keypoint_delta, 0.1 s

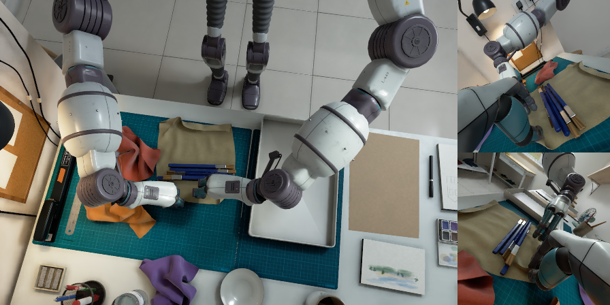R -179 1015 164, 0 100 -1, 100 -1 -6, 0, tips 22 50 151, 29 69 154, 6 69 153. L -36 1006 184, -29 96 1, 96 29 -3, 38, tips 23 -30 153, 30 -89 155, 6 -89 154. Base. Camera 1038, 1 96 29, 100 -1 0

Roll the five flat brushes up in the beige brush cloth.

R500501500t500505499i500495498m500500499 L506502494507502500493498500t497507500i500499500m500500500 B500500500
